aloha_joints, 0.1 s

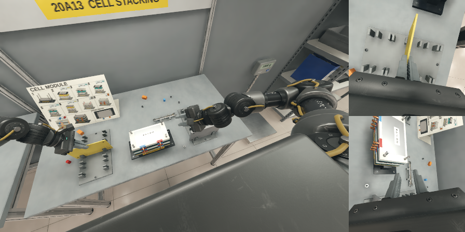R joints 57 60 -86 138 -24 -42 18, 434 -173 1082, 54 53 -65, 71 12 69, 29. L joints 72 49 -95 82 -58 12 31, 530 320 968, -1 -42 -91, -100 2 0, 3. Torso joints 916. Base. Camera 118 -26 1602, 55 -21 -81, -35 -94 0
[1.258, 0.854, -1.652, 1.427, -1.006, 0.213, 0.541, 0.03, 0.989, 1.054, -1.508, 2.408, -0.417, -0.727, 0.308, 0.27, 0.916, 0.000, 0.000, 0.000]

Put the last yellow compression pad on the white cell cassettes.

[1.310, 0.883, -1.628, 1.497, -1.064, 0.217, 0.585, 0.00, 1.243, 1.040, -1.554, 2.398, -0.758, -0.558, 0.759, 0.63, 0.916, 0.000, 0.000, 0.000]
